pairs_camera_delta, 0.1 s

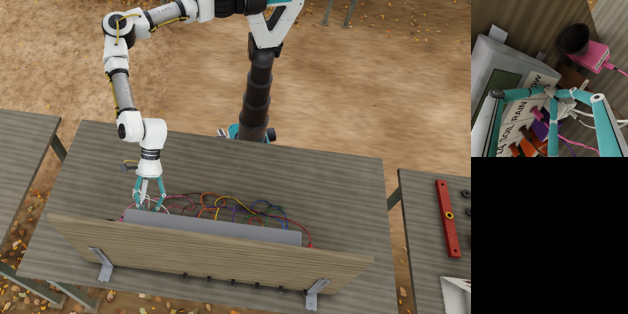R -299 196 1247, -13 96 25, 5 -25 97, 21, tips 0 -19 200, 9 14 199, -6 13 198. Base. Camera 1426, 5 -53 -85

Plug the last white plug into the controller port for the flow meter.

position x=+1 y=+6 z=-2 rotation rx=-1.1 ry=-0.1 rz=-0.2 grip=-16 thumb thumb_x=+0 thumb_y=+0 thumb_z=+0 index index_x=-19 index_y=-16 index_z=-8 middle middle_x=+17 middle_y=-16 middle_z=-8 | base forward=+0 left=+0 turn_left=+0.0
